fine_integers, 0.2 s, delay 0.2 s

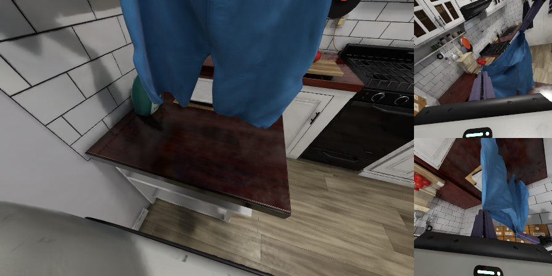R 548 -82 1450, 58 48 -67, -63 77 1, 3. L 577 255 1459, 67 -67 -30, -74 -59 -33, 3. Base. Head 14 49. Camera 146 19 1324, 64 16 -75, 25 -97 0
54806,-8176,144987,-7797,21908,3566,289,57726,25542,145856,19801,-12619,16784,338,0,0,0,2485,8483

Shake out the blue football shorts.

53077,-8580,143901,-6908,21660,3230,329,55800,25109,144584,19219,-14811,17477,0,2,-5,-1,2503,8459
